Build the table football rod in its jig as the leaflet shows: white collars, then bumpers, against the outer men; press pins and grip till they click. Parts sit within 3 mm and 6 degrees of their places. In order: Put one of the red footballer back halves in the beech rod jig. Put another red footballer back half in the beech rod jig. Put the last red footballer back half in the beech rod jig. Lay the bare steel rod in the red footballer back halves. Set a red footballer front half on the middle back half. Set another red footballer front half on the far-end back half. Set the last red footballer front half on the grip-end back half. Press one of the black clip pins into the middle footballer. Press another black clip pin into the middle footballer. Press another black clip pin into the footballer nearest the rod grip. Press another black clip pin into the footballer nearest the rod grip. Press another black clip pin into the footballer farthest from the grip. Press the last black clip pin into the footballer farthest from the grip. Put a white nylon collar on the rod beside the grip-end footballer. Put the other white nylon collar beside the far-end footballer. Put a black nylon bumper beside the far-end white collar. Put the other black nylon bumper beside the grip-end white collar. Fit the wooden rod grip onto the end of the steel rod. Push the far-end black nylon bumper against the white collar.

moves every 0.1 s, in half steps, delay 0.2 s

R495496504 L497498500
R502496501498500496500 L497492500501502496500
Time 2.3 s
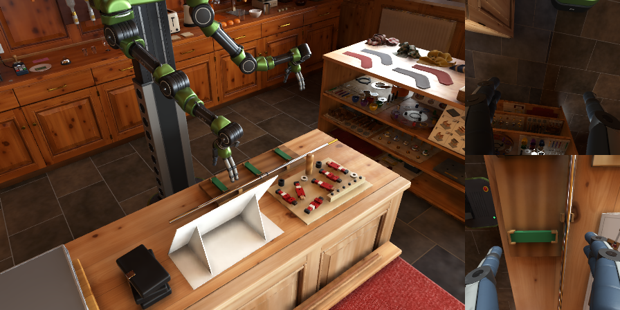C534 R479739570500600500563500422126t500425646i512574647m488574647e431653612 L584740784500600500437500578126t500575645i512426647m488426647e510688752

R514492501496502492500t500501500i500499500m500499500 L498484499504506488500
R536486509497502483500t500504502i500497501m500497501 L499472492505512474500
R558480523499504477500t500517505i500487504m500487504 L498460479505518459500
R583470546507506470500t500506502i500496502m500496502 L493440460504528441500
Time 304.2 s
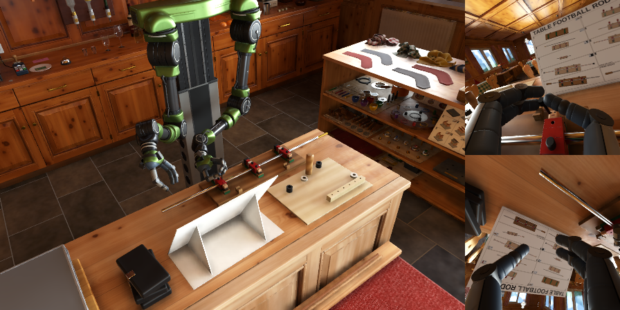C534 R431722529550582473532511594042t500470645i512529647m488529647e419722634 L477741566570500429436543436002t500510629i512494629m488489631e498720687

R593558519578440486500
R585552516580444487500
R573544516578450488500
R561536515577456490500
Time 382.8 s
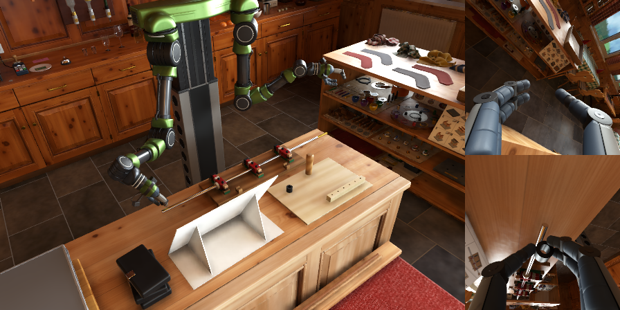C534 R414745527527590534418503558019t500482646i512515646m488521647e408712600 L632701706577558525563436456040t500529646i512472646m488472646e504722706

R480504497514502495500t500501499i500501500
hold
R494498501
Rt500501500
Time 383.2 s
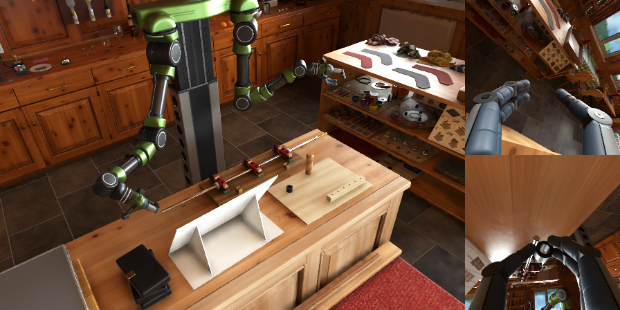C534 R407748524533581548420498560020t500481646i512517646m488521647e402705590 L632701706577558526563436456040t500529646i512472646m488472646e504722706

Rt500503499i500499499m500495498
Rt500505499i500497499m500494498
hold
Rt500506498
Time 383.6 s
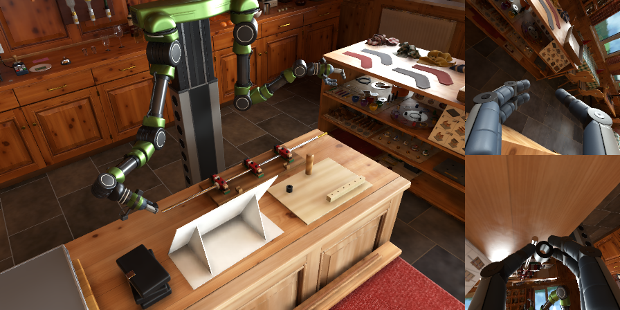C534 R406748524534581549420497560021t500481645i512517646m488520647e401704589 L632701706577558526563436456040t500529646i512472646m488472646e504722706

Rt500504499m500495499
Rt500503499i500501500m500496499
Rt500501500
Ri500502501m500496499
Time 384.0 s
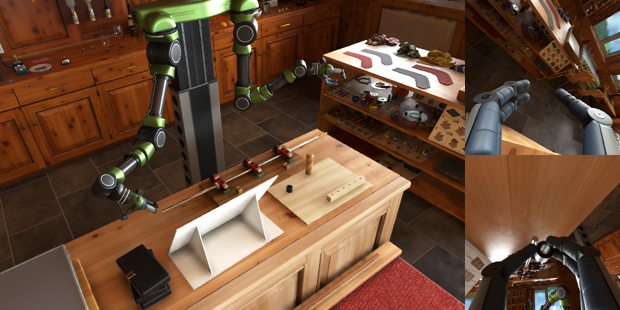C534 R406748524534581548420497560018t500482645i512514645m488521647e401704589 L632701706577558526563436456040t500529646i512472646m488472646e504722706

hold
Rt500501500
Ri500501500m500497499
R502498504
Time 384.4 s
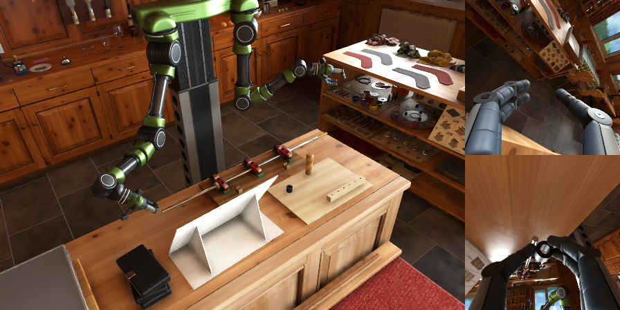C534 R406748524534581548420497560020t500482646i512516646m488521647e401704589 L632701706577558526563436456040t500529646i512472646m488472646e504722706

Rt500501500
Ri500501500
R502498504
Rt500501499m500498500
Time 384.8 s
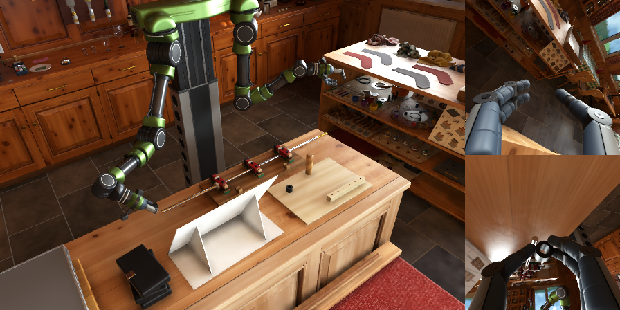C534 R406748524534581548420497560021t500481646i512517646m488521647e402704589 L632701706577558526563436456040t500529646i512472646m488472646e504722706

hold
hold
Rt500502500i500499500m500496499
Rt500504499i500498499m500495498
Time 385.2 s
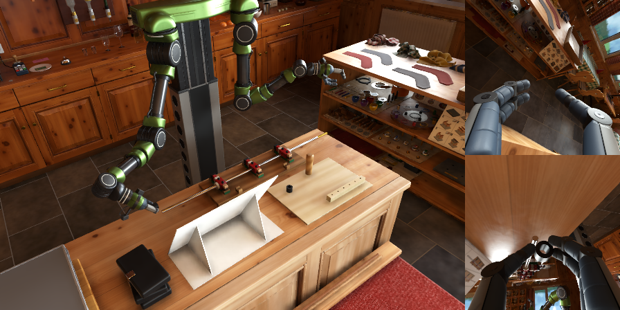C534 R407748524534581548420497560021t500481646i512517646m488521647e402704589 L632701706577558526563436456040t500529646i512472646m488472646e504722706

Ri500497499m500494498
Ri500498500m500496499
Rt500502499i500500501
Rm500497499
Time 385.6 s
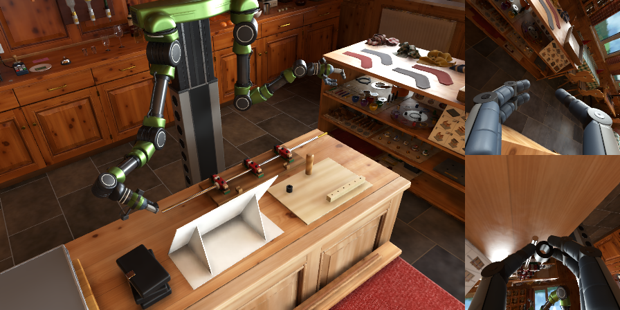C534 R407748524534581548420497560019t500482645i512516646m488520647e402704589 L632701706577558526563436456040t500529646i512472646m488472646e504722706

Rt500501500i500501500
hold
R500504503t500501500i500501500m500497499
R500514500500502500500
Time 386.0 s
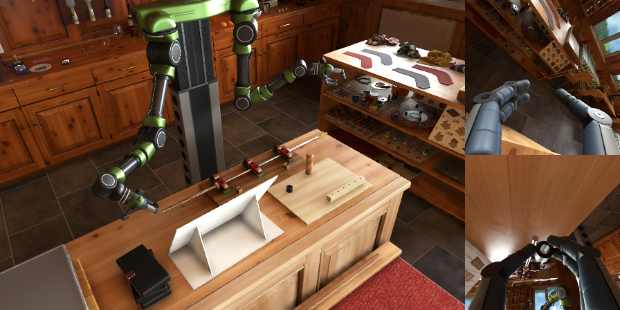C534 R407748524534581548420497560020t500482645i512516646m488520647e402704589 L632701706577558526563436456040t500529646i512472646m488472646e504722706

R502526497500504500500
R504534495500506500500
R505538496500506500500
R507534498500506500500m500498500
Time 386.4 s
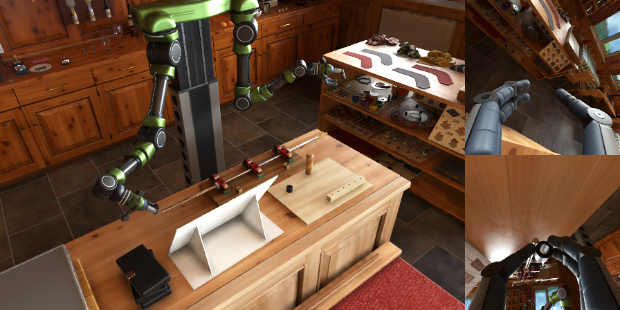C534 R407750524534581548421497561020t500481646i512517646m488520647e402704589 L632701706577558526563436456040t500529646i512472646m488472646e504722706

R509526502
R511518506
R511510508498502499500
R513504510
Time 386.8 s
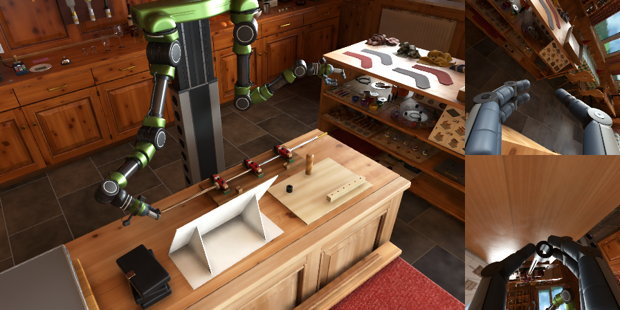C534 R408756523536580548423497563021t500481646i512517646m488521647e402704589 L632701706577558526563436456040t500529646i512472646m488472646e504722706

R511500508
R511498508
R508498509
R508498509
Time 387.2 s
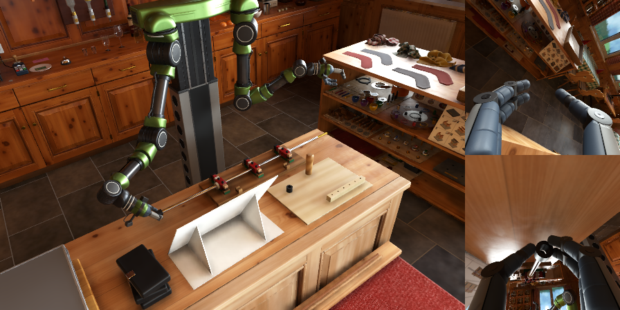C534 R410757524536581547423498564021t500481646i512517646m488521647e403705591 L632701706577558526563436456040t500529646i512472646m488472646e504722706

hold
R504498505
hold
hold
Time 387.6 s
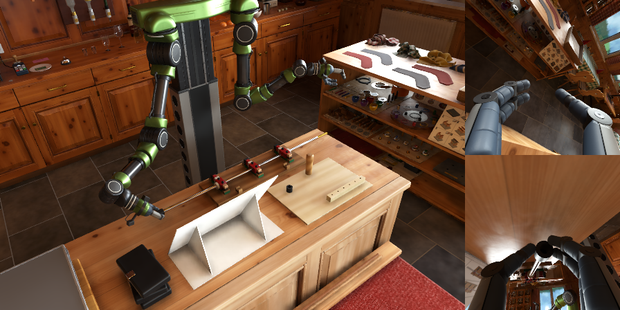C534 R411757525536581547423498564021t500481646i512517646m488521647e404706592 L632701706577558526563436456040t500529646i512472646m488472646e504722706

R510498510
R524498518
R543498532
R561498545
